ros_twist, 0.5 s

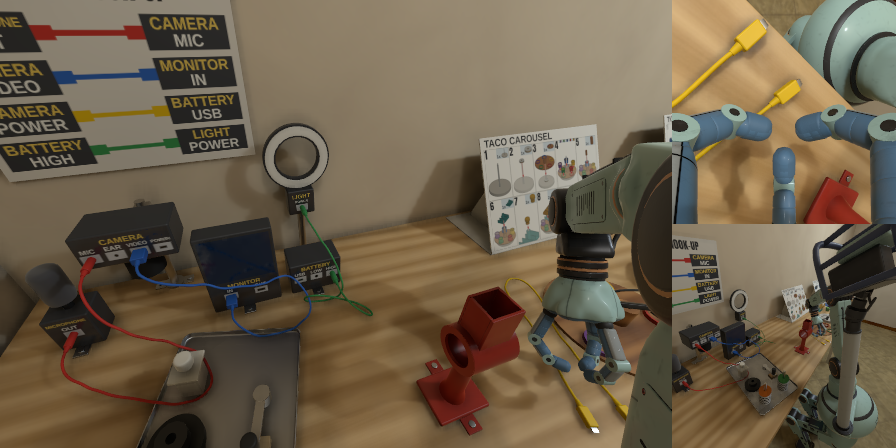R 202 -247 52, -53 19 -83, -10 95 29, 21, tips 0 -19 133, 16 9 133, -16 9 132. Base. Camera 106 182 487, 78 -26 -56, -32 -95 0

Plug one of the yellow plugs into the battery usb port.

twist: {linear: {x: -0.036, y: 0.001, z: -0.044}, angular: {x: 0.00, y: 0.00, z: -0.09}}
gripper: {position: 0.021}
thumb: {thumb_x: 0.000, thumb_y: 0.000, thumb_z: 0.000}
index: {index_x: 0.000, index_y: 0.000, index_z: 0.000}
middle: {middle_x: 0.000, middle_y: 0.000, middle_z: 0.000}
cmd_vel: {linear: {x: 0.000, y: 0.000}, angular: {z: 0.000}}
